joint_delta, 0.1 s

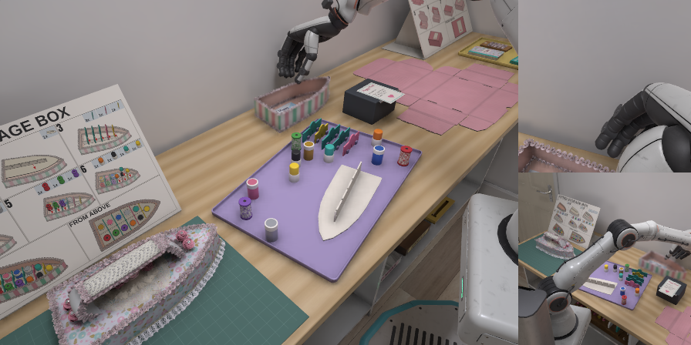R joints 48 50 63 34 56 -55, 702 -446 102, 20 42 -89, 90 -44 -1, 45, tips 21 33 177, 30 99 178, 6 99 178, -17 100 173, -39 104 155. Torso joints 485. Base. Camera 327 534 570, 36 -68 -64, -90 -42 -5

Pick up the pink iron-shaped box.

R507537456507507500499t500501500i500500500m500501500l500500500
